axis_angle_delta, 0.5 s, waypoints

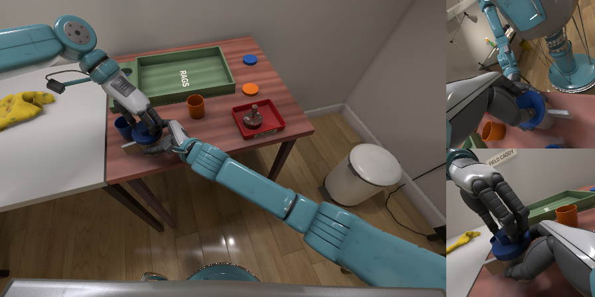R 494 212 43, 3 90 -44, 100 -3 0, 62, tips 16 8 124, 21 84 125, 4 86 125. L 494 212 100, 1 -1 -100, 43 90 0, 30, tips 24 -25 124, 19 -72 124, 4 -69 125. Camera 160 1 513, 55 1 -84, 2 -100 0

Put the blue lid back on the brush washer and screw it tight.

right position: 0.0 0.1 0.0; rotation: 0.17 0.45 0.88 0.5; gripper: 4.7; thumb: 0.4 4.8 -1.4; index: 0.0 -3.0 -0.5; middle: 0.1 -1.8 -0.4
left position: -0.2 0.1 -0.6; rotation: 0.04 0.05 -1.00 5.7; gripper: 1.5; thumb: -0.8 -3.5 -1.4; index: 0.1 2.3 -0.7; middle: 0.1 1.0 -0.4
